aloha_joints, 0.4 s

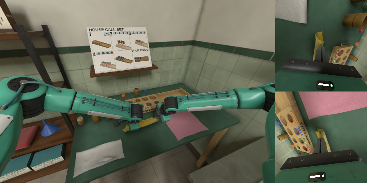R joints 104 58 -121 117 59 -53 -21, 602 -290 900, 48 5 -87, -88 -2 -48, 2. L joints 103 -1 -117 94 72 -68 14, 588 -99 901, 47 4 -88, 88 2 47, 2. Torso joints 614. Base. Head -15 32. Camera 142 -26 1427, 82 -22 -53, -26 -97 0
[1.791, -0.019, -2.039, 1.641, 1.248, -1.185, 0.240, 0.02, 1.808, 1.008, -2.117, 2.036, 1.036, -0.932, -0.359, 0.02, 0.614, 0.000, 0.000, 0.000, -0.262, 0.558]

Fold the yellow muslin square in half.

[1.787, -0.053, -2.081, 1.706, 1.177, -1.198, 0.366, 0.00, 1.759, 1.059, -2.132, 2.120, 0.867, -0.928, -0.256, 0.00, 0.614, 0.000, 0.000, 0.000, -0.262, 0.558]
